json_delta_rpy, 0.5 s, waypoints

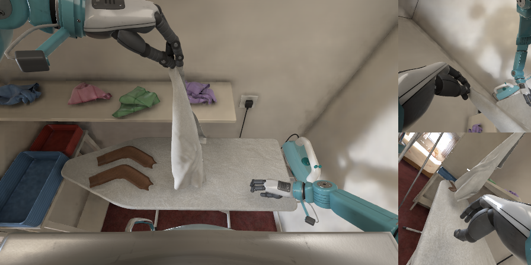R 303 -237 983, 14 36 -92, 34 86 39, 31, tips 15 24 125, 21 70 126, 4 70 125. L 379 55 1504, 15 -45 -88, -25 85 -47, 0, tips 15 -52 123, 21 -63 126, 5 -39 120. Base. Head 0 54. Camera 84 0 1696, 58 0 -81, 0 -100 0

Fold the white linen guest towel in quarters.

{"right": {"position": {"x": 0.0, "y": -0.2, "z": 0.2}, "thumb": {"thumb_x": -0.2, "thumb_y": -0.6, "thumb_z": 0.1}, "index": {"index_x": 0.0, "index_y": -0.2, "index_z": 0.0}, "middle": {"middle_x": 0.0, "middle_y": 0.4, "middle_z": 0.3}}, "left": {"position": {"x": -5.4, "y": 4.1, "z": 4.3}, "rotation": {"roll": 2.3, "pitch": -0.6, "yaw": -16.8}, "thumb": {"thumb_x": 3.6, "thumb_y": -25.3, "thumb_z": -13.4}, "index": {"index_x": -1.3, "index_y": 23.1, "index_z": -9.3}, "middle": {"middle_x": 0.0, "middle_y": 1.7, "middle_z": -1.1}}, "base": {"forward": 0.0, "left": 0.2, "turn_left": 0.0}}
